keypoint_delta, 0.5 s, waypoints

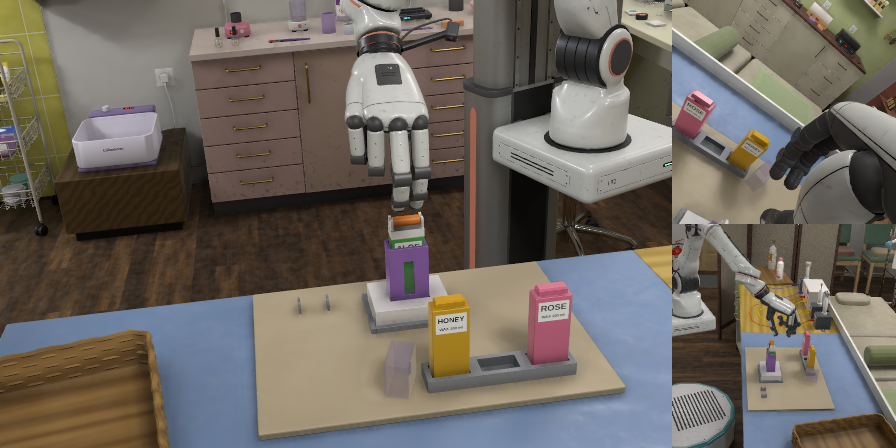R 65 459 1026, -3 100 -8, 7 -8 -99, 34, tips 21 39 177, 33 94 178, 9 94 178, -14 59 87, -30 55 81. Base. Camera 1516, -3 44 90, 100 7 0

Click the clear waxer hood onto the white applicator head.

R481564418511512515479481432t500479499i500522500m500522500r500500505l500500504 B500500500
